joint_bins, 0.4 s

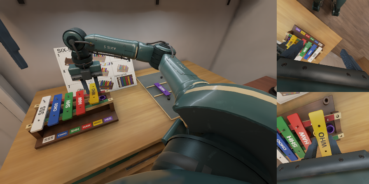R joints 92 43 -79 92 -87 103 78, 494 -216 148, -1 0 -100, -47 -88 0, 33. L joints 144 11 -102 82 -38 98 -111, 353 -2 369, 0 0 -100, 0 100 0, 110. Torso joints 341. Base. Head -48 38. Camera 87 -64 441, 52 -59 -62, -75 -67 0

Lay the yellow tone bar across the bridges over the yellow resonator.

125 119 126 119 124 123 115 59 128 128 128 128 128 128 128 255 128 128 128 128 128 128
